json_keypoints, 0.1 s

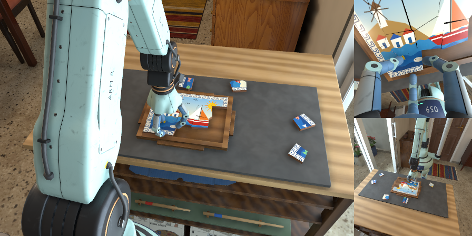R 372 12 47, 0 0 -100, -68 -74 0, 46, tips 0 -32 147, 27 16 146, -26 15 146. Base. Camera -158 -209 718, 63 22 -75, 28 -96 -5
{"arm": {"points": [371.7, 12.8, 167.2, 394.5, 36.9, 47.2, 349.7, -11.9, 47.2], "thumb": [0.0, -32.2, 146.5], "index": [26.6, 15.6, 146.1], "middle": [-26.2, 15.2, 146.3]}, "base": [0.0, 0.0, 0.000]}

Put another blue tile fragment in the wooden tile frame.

{"arm": {"points": [371.4, 13.0, 175.9, 397.2, 40.7, 55.9, 346.3, -15.3, 55.9], "thumb": [0.0, -36.0, 147.0], "index": [30.4, 17.8, 146.6], "middle": [-31.5, 17.8, 146.9]}}
